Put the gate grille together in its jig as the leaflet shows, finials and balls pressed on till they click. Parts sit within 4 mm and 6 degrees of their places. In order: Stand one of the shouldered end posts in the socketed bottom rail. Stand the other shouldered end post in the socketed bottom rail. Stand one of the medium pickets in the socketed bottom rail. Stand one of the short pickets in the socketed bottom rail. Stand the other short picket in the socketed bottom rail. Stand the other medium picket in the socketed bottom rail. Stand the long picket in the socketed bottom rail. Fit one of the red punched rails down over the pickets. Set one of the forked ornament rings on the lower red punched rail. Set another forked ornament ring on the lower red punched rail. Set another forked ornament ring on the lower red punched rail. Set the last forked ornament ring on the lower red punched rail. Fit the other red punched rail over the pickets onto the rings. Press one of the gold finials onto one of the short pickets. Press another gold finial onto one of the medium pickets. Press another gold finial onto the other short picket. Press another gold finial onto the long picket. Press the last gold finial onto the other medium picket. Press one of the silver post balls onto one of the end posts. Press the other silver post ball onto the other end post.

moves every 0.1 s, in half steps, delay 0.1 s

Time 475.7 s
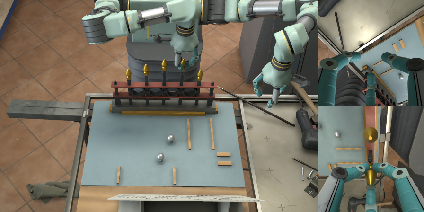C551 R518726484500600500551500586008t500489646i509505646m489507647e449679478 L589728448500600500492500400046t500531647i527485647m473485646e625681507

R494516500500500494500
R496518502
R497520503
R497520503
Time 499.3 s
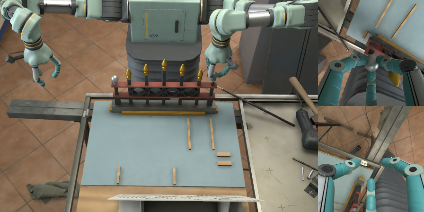C551 R394735478500600500514500599046t500469647i527516647m473516647e363699537 L548738483499600501449500414020t500519646i515492646m484491646e618682498

L503520503
L501518501
hold
hold
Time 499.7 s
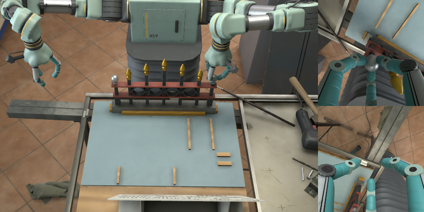C551 R394735478500600500514500599046t500469647i527516647m473516647e363699537 L548742483499600501449500414020t500519646i515492646m484491646e618684497

hold
hold
L503504503
L503508503
L503514503
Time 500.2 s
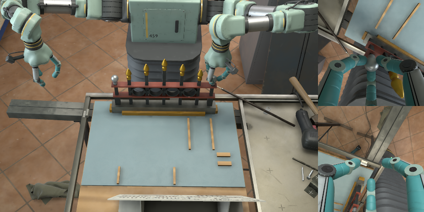C551 R394735478500600500514500599046t500469647i527516647m473516647e363699537 L549743483499600501449500414020t500519646i515492646m484491646e618684497

L502518504
L502520504t500479489i475514483m526516482
L503518503t500477487i472515480m529518479
L503508503t500475485i469517477m532518476
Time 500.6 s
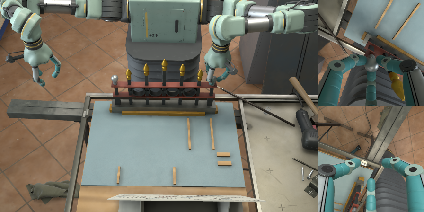C551 R394735478500600500514500599046t500469647i527516647m473516647e363699537 L548743483498600500449499414020t500519646i515492645m484491646e618684497

L503500503
L503492503
L503486503
hold
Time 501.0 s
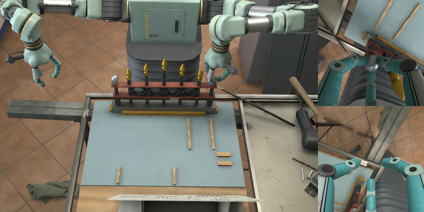C551 R394736478500600500514500599046t500469647i527516647m473516647e363699537 L548743483499600501449500414019t500519645i515492645m484491646e618684497

L502486504t500478488i472516480m529517479
Lt500475486i470517476m532518475
hold
hold
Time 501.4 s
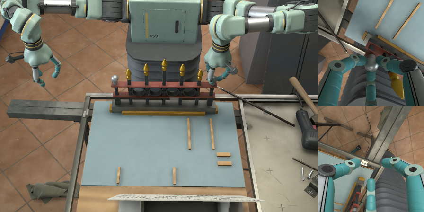C551 R394735478500600500514500599046t500469647i527516647m473516647e363699537 L548742483499600501449500414019t500519645i515492645m484491646e618684497

hold
L501498501
L501502501t500481490i476514484m525515483
L502504504t500493498i491505496m509505496
Lt500501500i501500500m499500500
